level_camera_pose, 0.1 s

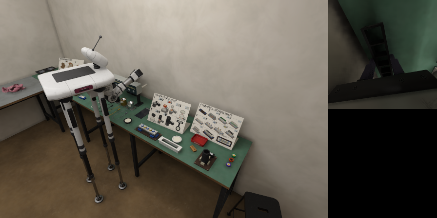R -403 1208 2114, -16 98 13, -61 1 -79, 41. Base. Camera 1247, 0 57 82, 100 0 0
R399802778484598513439501421041 B500500500

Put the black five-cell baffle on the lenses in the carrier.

R399796778484598513439501421031
